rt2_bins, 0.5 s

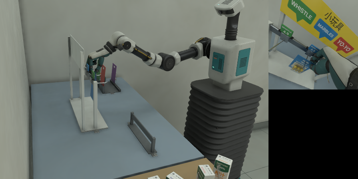R 789 -201 216, 21 0 -98, 97 -15 21, 0, tips 15 41 124, 23 52 125, 6 53 125, -10 43 56, -22 42 51. Base. Camera 1178 925 606, -46 -81 -37, -88 48 6

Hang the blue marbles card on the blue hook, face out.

0 128 128 128 128 128 128 204 127 113 130 129 142 130 128 139 129 128 127 131 128 128 131 128 128 128
